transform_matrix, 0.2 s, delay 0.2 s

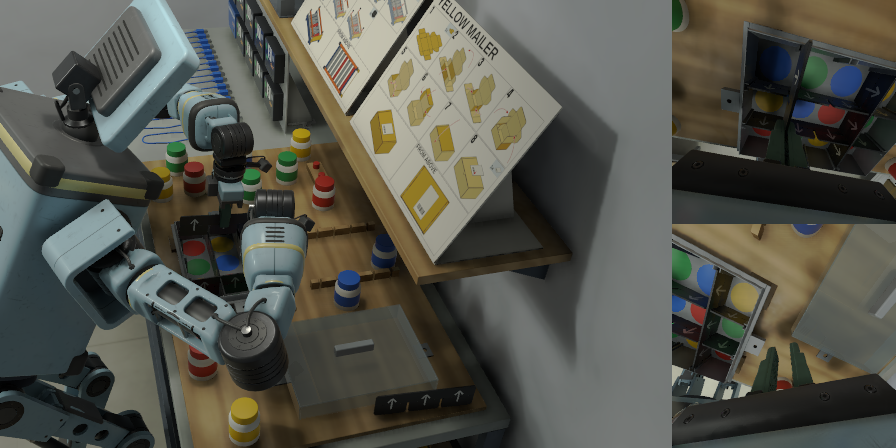R 335 -341 130, 0 0 -100, 34 -94 0, 18. L 385 -78 112, -9 3 -100, -35 -94 0, 2. Base. Camera -316 -1271 1208, 51 59 -62, 79 -60 8
right matrix: 0.941 0.337 -0.002 0.335 0.337 -0.941 0.002 -0.341 -0.001 -0.003 -1.000 0.130; gripper: 0.018
left matrix: 0.933 -0.349 -0.091 0.385 -0.348 -0.937 0.030 -0.078 -0.096 0.003 -0.995 0.112; gripper: 0.002
base: 0.000 0.000 0.000

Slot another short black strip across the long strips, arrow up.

left matrix: 0.937 -0.348 -0.020 0.384 -0.348 -0.938 0.004 -0.077 -0.020 0.003 -1.000 0.095; gripper: 0.000
